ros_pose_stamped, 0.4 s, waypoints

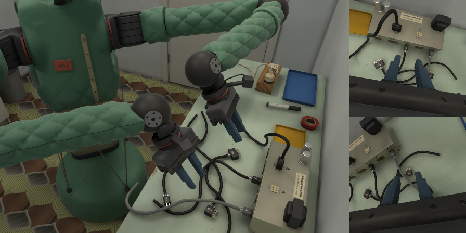R 797 208 174, 39 39 -84, 49 -86 -17, 32. L 727 368 208, 39 40 -83, 71 -71 0, 31. Camera 1188 -7 771, -69 28 -66, 37 93 1
right_pose: {position: {x: 0.7971, y: 0.2084, z: 0.1741}, orientation: {x: -0.931, y: -0.224, z: -0.245, w: 0.149}}
right_gripper: {position: 0.0320}
left_pose: {position: {x: 0.7265, y: 0.3682, z: 0.2085}, orientation: {x: -0.884, y: -0.365, z: -0.270, w: 0.113}}
left_gripper: {position: 0.0309}

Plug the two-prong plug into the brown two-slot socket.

finished: true
